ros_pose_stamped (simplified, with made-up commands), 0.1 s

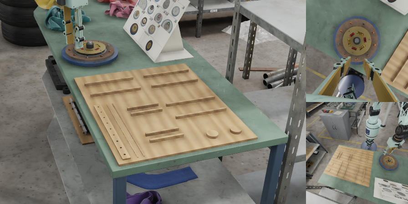R 340 615 98, 1 2 -100, 88 -48 1, 55. Base. Camera 1234 -1117 919, -26 83 -50, 95 32 4
pose: {position: {x: 0.3397, y: 0.6152, z: 0.0983}, orientation: {x: -0.861, y: -0.509, z: -0.011, w: 0.003}}
gripper: {position: 0.0548}
base: {forward: 0.0000, left: 0.0000, turn_left: 0.000}

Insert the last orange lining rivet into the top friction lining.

pose: {position: {x: 0.3510, y: 0.6095, z: 0.1123}, orientation: {x: -0.832, y: -0.554, z: -0.026, w: 0.014}}
gripper: {position: 0.0875}
